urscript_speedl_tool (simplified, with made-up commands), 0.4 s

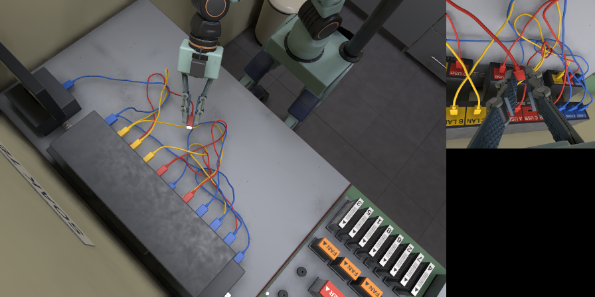R 11 794 358, -10 82 -57, 99 0 -16, 15. Base. Camera 1786, 11 94 32, 99 -12 0

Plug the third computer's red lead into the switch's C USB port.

speedl(in_tool([-0.085, 0.021, 0.020, 0.46, 0.00, 0.68]), a=5)
rq_move(254)
set_base([0.000, 0.000, 0.000])
